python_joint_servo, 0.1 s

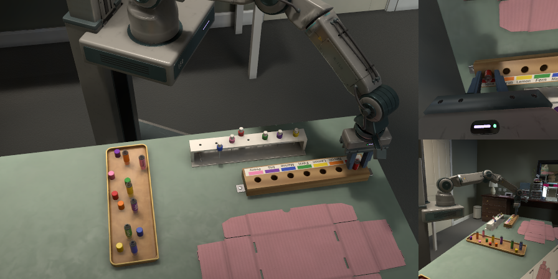R joints 5 72 -26 51 29 62 32, 724 -185 51, 0 0 -100, -87 -49 0, 28. Torso joints 557. Base. Camera 659 -1085 1091, -24 61 -76, 93 37 0
arm.servo_j([0.090, 1.258, -0.453, 0.895, 0.498, 1.075, 0.562])
arm.gripper.move(0.028)
torso.move(0.557)
base.move(0.000, 0.000, 0.000)

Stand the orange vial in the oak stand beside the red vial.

arm.servo_j([0.085, 1.232, -0.457, 0.911, 0.493, 1.086, 0.562])
